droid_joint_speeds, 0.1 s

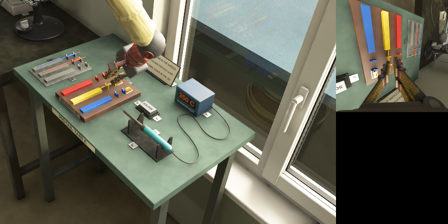R joints -9 49 37 61 49 53 -49, 630 261 71, -21 58 -79, -27 74 62, 10. Torso joints 366. Base. Camera 286 -793 882, 36 67 -65, 91 -40 10

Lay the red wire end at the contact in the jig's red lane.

[-0.27, -0.13, 0.06, 0.11, 0.17, -0.14, 0.09, 0.89, 0.000, 0.000, 0.000, 0.00]
